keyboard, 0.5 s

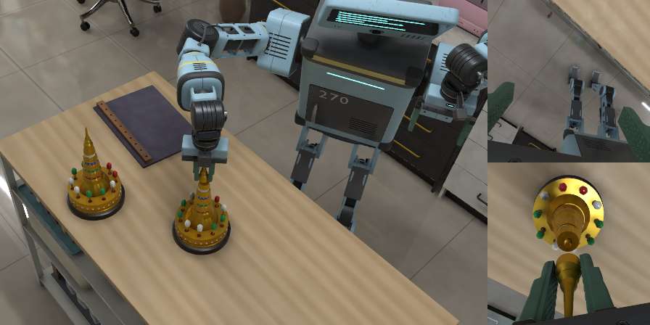R -6 1099 998, 0 100 -1, 100 0 -1, 24. L 560 928 1033, 0 100 0, -94 0 34, 110. Base. Camera 1356, 6 72 69, 100 -9 0

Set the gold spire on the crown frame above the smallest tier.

R> d1 r1 x24
